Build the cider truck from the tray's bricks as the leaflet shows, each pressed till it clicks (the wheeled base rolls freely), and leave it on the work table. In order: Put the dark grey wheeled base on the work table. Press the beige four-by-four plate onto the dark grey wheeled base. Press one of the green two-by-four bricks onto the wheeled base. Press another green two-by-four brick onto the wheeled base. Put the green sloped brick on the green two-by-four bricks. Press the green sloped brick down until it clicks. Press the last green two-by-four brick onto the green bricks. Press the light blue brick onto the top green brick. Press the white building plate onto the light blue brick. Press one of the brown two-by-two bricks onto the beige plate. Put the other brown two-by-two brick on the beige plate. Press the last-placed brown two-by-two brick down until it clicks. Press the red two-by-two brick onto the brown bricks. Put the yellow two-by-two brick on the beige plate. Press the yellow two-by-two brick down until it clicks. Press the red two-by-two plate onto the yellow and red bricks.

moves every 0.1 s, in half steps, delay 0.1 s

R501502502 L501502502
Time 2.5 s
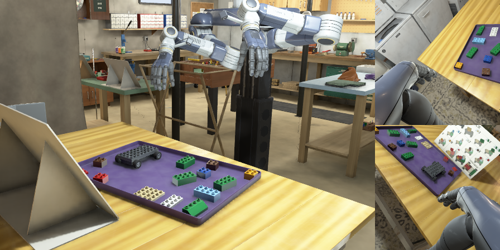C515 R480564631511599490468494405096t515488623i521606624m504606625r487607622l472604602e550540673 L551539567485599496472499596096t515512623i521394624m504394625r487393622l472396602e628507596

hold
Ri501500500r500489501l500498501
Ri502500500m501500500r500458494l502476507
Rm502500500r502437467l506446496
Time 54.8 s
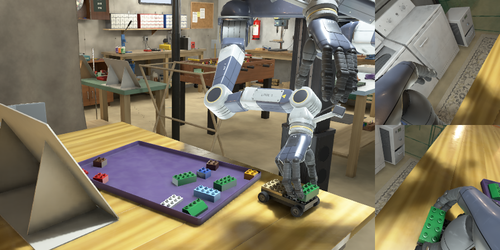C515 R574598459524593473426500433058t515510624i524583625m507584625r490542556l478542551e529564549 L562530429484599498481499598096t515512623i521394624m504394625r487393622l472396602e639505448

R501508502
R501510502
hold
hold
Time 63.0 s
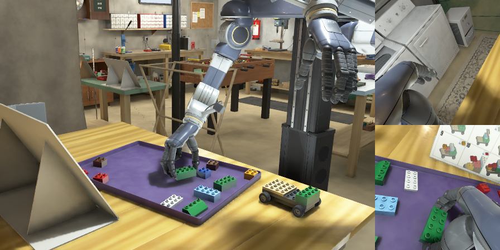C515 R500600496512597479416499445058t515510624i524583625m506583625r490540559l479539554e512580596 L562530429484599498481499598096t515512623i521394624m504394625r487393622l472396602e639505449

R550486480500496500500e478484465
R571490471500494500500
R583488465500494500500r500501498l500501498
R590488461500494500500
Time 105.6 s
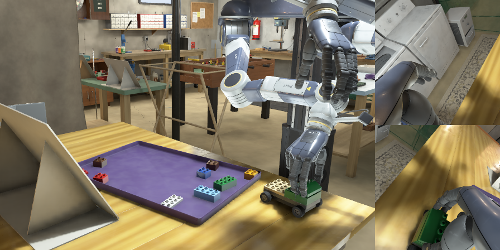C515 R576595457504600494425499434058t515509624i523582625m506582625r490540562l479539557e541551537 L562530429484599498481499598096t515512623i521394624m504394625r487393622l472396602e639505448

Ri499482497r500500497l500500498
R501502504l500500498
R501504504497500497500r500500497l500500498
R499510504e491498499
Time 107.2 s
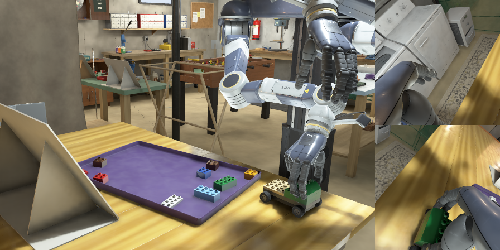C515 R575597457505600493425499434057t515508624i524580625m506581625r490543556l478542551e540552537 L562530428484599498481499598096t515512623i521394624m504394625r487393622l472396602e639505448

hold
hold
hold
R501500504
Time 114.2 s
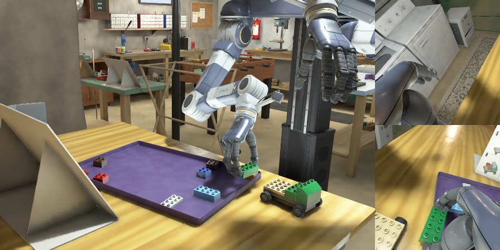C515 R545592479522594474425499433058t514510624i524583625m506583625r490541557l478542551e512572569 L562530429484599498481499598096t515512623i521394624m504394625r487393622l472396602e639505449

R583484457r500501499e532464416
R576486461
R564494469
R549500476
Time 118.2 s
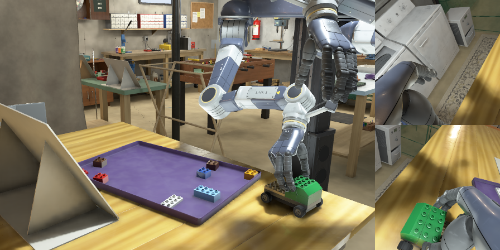C515 R570595464522594473425499434058t515510624i524583625m507583625r490543556l478542551e525565551 L562530429484599498481499598096t515512623i521394624m504394625r487393622l472396602e639505448

R501500504t500499500i500501500m500501500
R501496504t500498500i501502500m500502500
R501482504t501497500i501503500m500503500
R501464504t501496500i500504500m500504500
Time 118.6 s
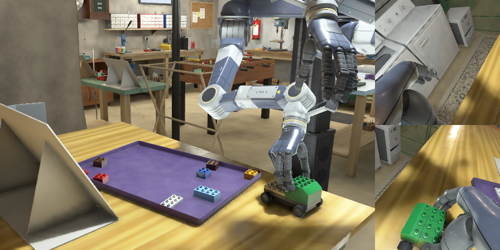C515 R570594464522594473425499434063t515507624i525585625m507585625r490543556l478542551e525564551 L562530429484599498481499598096t515512623i521394624m504394625r487393622l472396602e639505448

R497456503500502500500t500492500i499506500m500507500r500498503l500498504
R493458504500506500500t500495500m500504500r500497504l500499503
R481474506500514500500t499498500r500498506l501498506
R469490508500522500500t500501500m499500500l500499503
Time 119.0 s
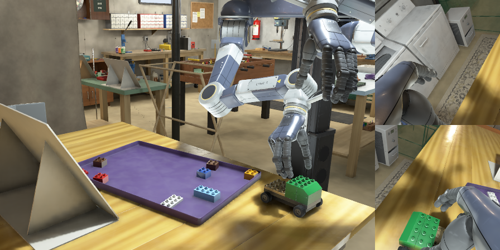C515 R568585465521594472421499438075t515501624i524591625m507591625r490540560l478540554e525562548 L562530429484599498481499598096t515512623i521394624m504394625r487393622l472396602e639505448

R457504511500528500500e496494495
R452510513501534502500t500501500r500500502l500500502
R449512512501536502500r500500502
R452512513500534500500r500500502
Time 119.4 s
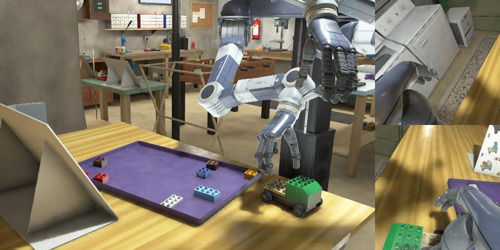C515 R558586466513594468409499459074t515502624i524591625m506591625r490540564l478539558e524563549 L562530429484599498481499598096t515512623i521394624m504394625r487393622l472396602e639505448

R452512513500536500500r500500502l501500502
R451510511501536502500
R451510511500534500500
R449512512500534500500
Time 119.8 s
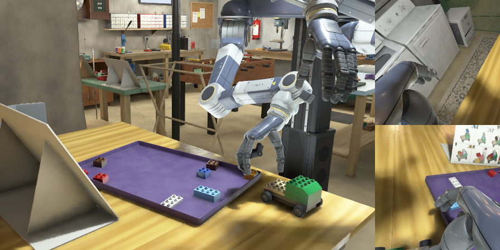C515 R546588468505594466401499485074t515502624i524591625m506591625r490540566l479539559e525563550 L562530429484599498481499598096t515512623i521394624m504394625r487393622l472396602e639505448

R449512512501536502500
R451512511501536502500
R453510511500536500500
R451510511500536500500e496488489
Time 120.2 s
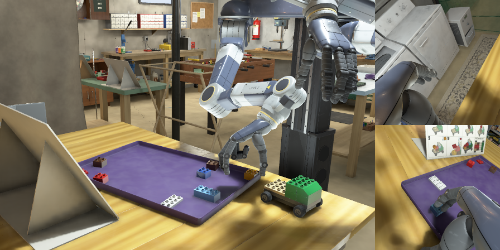C515 R535591470495594466401499513074t515502624i524591625m506591625r490540566l479539559e525563549 L562530429484599498481499598096t515512623i521394624m504394625r487393622l472396602e639505448

R451510511500534500500e494486489
R449512512500534500500
R451512511501536502500
R453510511501534502500
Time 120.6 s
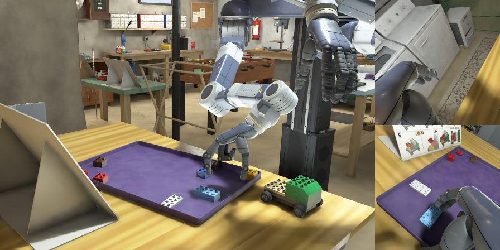C515 R523593472486594469408499539074t515502624i524591625m506591625r490540566l479539559e525561547 L562530429484599498481499598096t515512623i521394624m504394625r487393622l472396602e639505448

R459510509500530500500
R465514509500526500500
R473518508500518500500
R483520505498512501500
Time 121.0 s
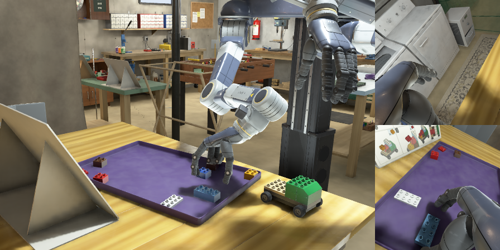C515 R515596474480594473417499556074t515502624i524591625m506591625r490540566l479539559e525560546 L562530429484599498481499598096t515512623i521394624m504394625r487393622l472396602e639505448

R491516505
hold
R501500502500500500500
R501500502
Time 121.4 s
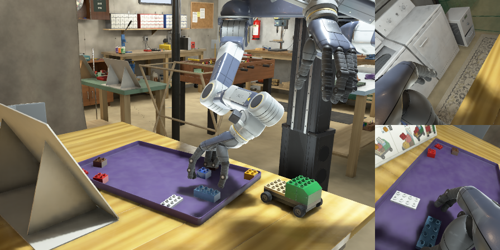C515 R514598474479594473419499558074t515502624i524591625m506591625r490540566l479539559e526560546 L562530429484599498481499598096t515512623i521394624m504394625r487393622l472396602e639505448

R501504502
R501514502
R501526502
R501532504
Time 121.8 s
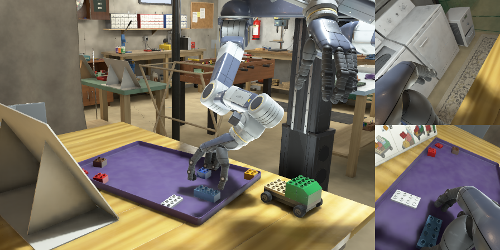C515 R514601474480594473419499558074t515502624i524591625m506591625r490540566l479539559e526560546 L562530429484599498481499598096t515512623i521394624m504394625r487393622l472396602e639505448

R499532504
R499528503
R501522502
hold
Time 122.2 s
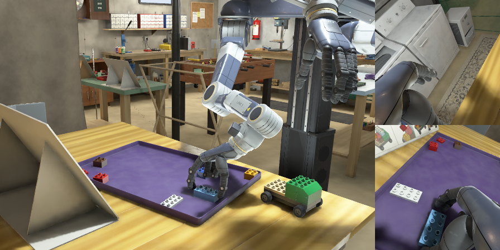C515 R514607474479594473419499558074t515502624i524591625m506591625r490540566l479539559e527561547 L562530429484599498481499598096t515512623i521394624m504394625r487393622l472396602e639505448

R501504504
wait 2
Rt500506500i500495500m500496500
Ri500494500m500495500
Rt500506500i500494500
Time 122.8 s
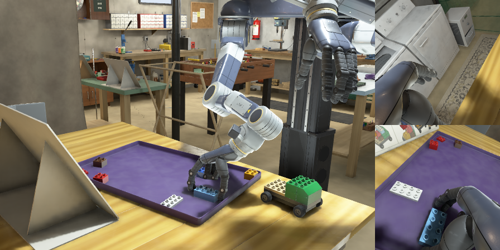C515 R514607474479594473419499558069t515505624i524588625m506589625r490540566l479539559e527562547 L562530429484599498481499598096t515512623i521394624m504394625r487393622l472396602e639505448

Rt500506500i500494500m500495500
Rt500505500i500494500m500495500
Rt499500500i500499500
Rt500504500i500498500m500499500
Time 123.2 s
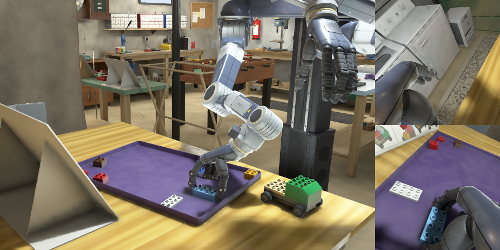C515 R514607474479594473419499558061t515508624i524584625m506584625r490540566l479539559e528562547 L562530429484599498481499598096t515512623i521394624m504394625r487393622l472396602e639505448

Rt501514500i499495500m500496500r500500498l500500498
Rt501522498i499490500m500492499r500500497
Rt501524497i499488499m500490498l500500497
R499498503i499487499m500489498r500500497
R499486503r500500497l501501498
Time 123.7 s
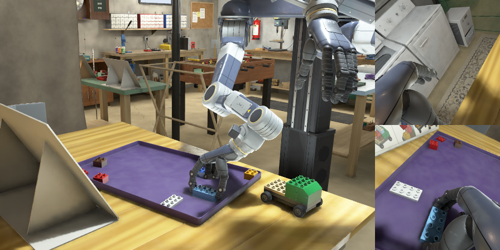C515 R514607474479594473419499558058t515511624i524584625m507584625r490540563l479539557e527562547 L562530429484599498481499598096t515512623i521394624m504394625r487393622l472396602e639505448

R501472502l501501498
R507466502500496500500r500500497l501501498
R517466501500490500500
R529472499500480500500t502522497r500501497l500500498
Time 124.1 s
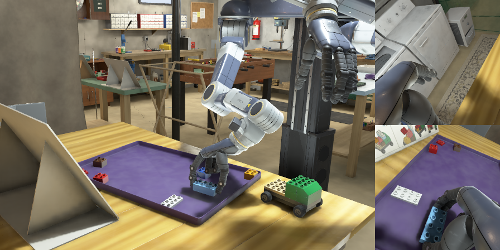C515 R515601474480594472417499556058t515511624i524584625m507584625r490540560l479540554e526561547 L562530429484599498481499598096t515512623i521394624m504394625r487393622l472396602e639505448

R541480495500472500500e492500502
R549484495500466500500l500500498e492500502
R550482492500464500500r499501498l500501498
R551484494500464500500
